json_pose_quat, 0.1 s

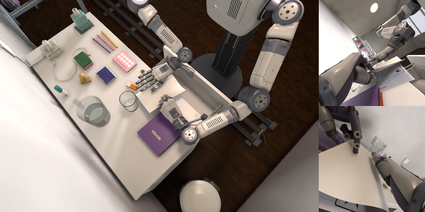R 567 -31 807, 48 -10 -87, 85 -18 49, 29, tips 55 104 74, 27 141 100, 5 154 102, -17 145 97, -40 122 85. L 583 68 853, -18 -78 -60, 4 61 -79, 0, tips 15 -40 124, 16 -54 124, 7 -44 67, -10 -42 59, -21 -41 53. Base. Camera 805 364 1714, -19 -31 -93, -74 67 -7
{"right": {"position": [0.567, -0.031, 0.807], "rotation": [0.195, 0.752, 0.608, 0.160], "gripper": 0.029, "thumb": [0.055, 0.104, 0.074], "index": [0.027, 0.141, 0.100], "middle": [0.005, 0.154, 0.102], "ring": [-0.017, 0.145, 0.097], "little": [-0.040, 0.122, 0.085]}, "left": {"position": [0.583, 0.068, 0.853], "rotation": [0.073, -0.058, -0.894, 0.438], "gripper": 0.000, "thumb": [0.015, -0.040, 0.124], "index": [0.016, -0.054, 0.124], "middle": [0.007, -0.044, 0.067], "ring": [-0.010, -0.042, 0.059], "little": [-0.021, -0.041, 0.053]}, "base": [0.000, 0.000, 0.000]}

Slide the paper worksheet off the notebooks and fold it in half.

{"right": {"position": [0.567, -0.029, 0.807], "rotation": [0.198, 0.763, 0.595, 0.157], "index": [0.026, 0.144, 0.097]}, "left": {"position": [0.591, 0.067, 0.853], "rotation": [0.081, -0.074, -0.895, 0.433], "thumb": [0.016, -0.042, 0.123], "index": [0.017, -0.052, 0.124], "middle": [0.006, -0.044, 0.067], "ring": [-0.011, -0.042, 0.060]}}
